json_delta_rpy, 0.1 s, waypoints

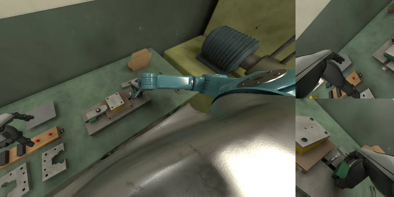R 431 -182 916, 1 -1 -100, 100 1 1, 54, tips 15 13 124, 24 81 125, 6 82 125. L 424 294 1051, 0 0 -100, -100 0 0, 96, tips 15 12 123, 21 -106 124, 4 -106 125. Base. Head -34 59. Camera 96 -37 1441, 42 -28 -86, -55 -83 0

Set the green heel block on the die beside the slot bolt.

{"right": {"position": {"x": -0.7, "y": -0.7, "z": 0.2}, "grip": 0.67, "thumb": {"thumb_x": 0.0, "thumb_y": -5.7, "thumb_z": 0.0}, "index": {"index_x": 0.0, "index_y": 5.3, "index_z": 0.0}, "middle": {"middle_x": 0.0, "middle_y": 4.3, "middle_z": 0.0}}, "left": {"position": {"x": -0.3, "y": 0.3, "z": 0.6}}, "base": {"forward": -0.2, "left": 0.0, "turn_left": 0.0}, "head": {"pan": 0.3, "tilt": -0.1}}
